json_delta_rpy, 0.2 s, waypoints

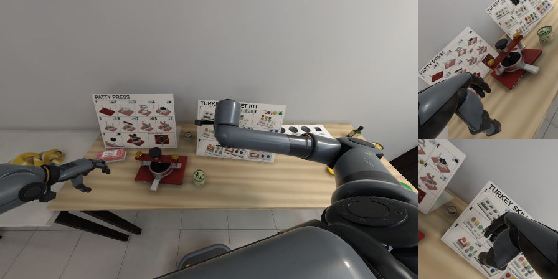R 533 -174 201, 1 0 -100, 95 -31 1, 34, tips 17 22 123, 26 72 124, 6 72 124, -13 41 66. L 483 337 133, 1 -1 -100, -82 58 -2, 65, tips 16 -6 124, 27 -87 125, 6 -88 124, -13 -40 66. Base. Camera 126 -21 644, 65 -18 -74, -27 -96 0

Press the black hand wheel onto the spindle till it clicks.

{"done": true}
